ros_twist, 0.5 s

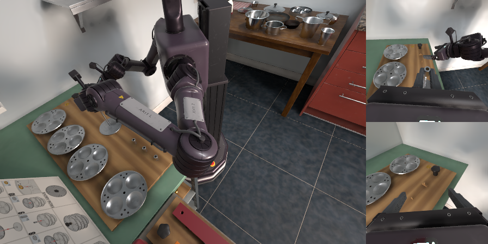R 521 -82 890, 81 -14 -57, -18 -98 0, 110. L 442 130 1018, 39 -75 -53, -89 -46 -1, 14. Base. Camera 151 724 1460, -7 -63 -77, -97 21 -9

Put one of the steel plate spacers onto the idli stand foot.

right_twist: {linear: {x: 0.000, y: -0.001, z: 0.000}, angular: {x: 0.00, y: 0.00, z: 0.00}}
right_gripper: {position: 0.110}
left_twist: {linear: {x: 0.000, y: 0.000, z: 0.000}, angular: {x: 0.00, y: 0.00, z: 0.00}}
left_gripper: {position: 0.008}
cmd_vel: {linear: {x: 0.014, y: 0.019}, angular: {z: 0.083}}
